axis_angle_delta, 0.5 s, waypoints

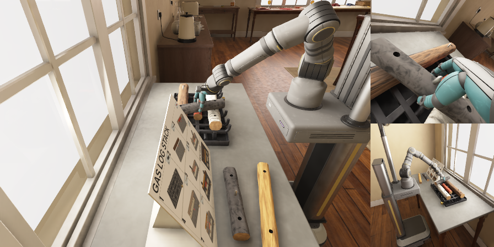R 506 -8 906, 20 6 -98, 31 -95 0, 40, tips 12 13 105, 17 65 105, 3 65 105. Base. Camera 540 818 1373, 2 -83 -56, -100 -2 -1

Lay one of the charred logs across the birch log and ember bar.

position: 0.0 0.0 -0.8; gripper: 4.0; thumb: 0.0 -0.1 0.0; index: 0.0 0.1 0.0; middle: 0.0 0.1 0.0
base: 0.0 0.0 0.0
